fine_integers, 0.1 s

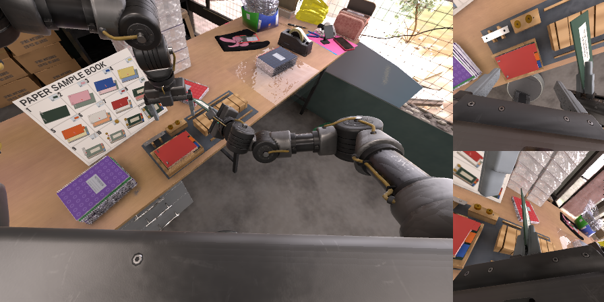R 601 72 932, 82 50 -29, 53 -46 71, 2. L 535 187 981, 0 0 -100, 20 -98 0, 110. Base. Camera 118 1 1427, 52 1 -85, 2 -100 0
60087,7158,93205,18402,15278,17611,209,53524,18701,98116,-31263,-3083,6,10978,0,0,0

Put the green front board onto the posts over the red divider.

58148,9068,92253,14718,15737,17027,9,54757,16981,98337,-30480,-7607,-2,11000,0,-3,-2
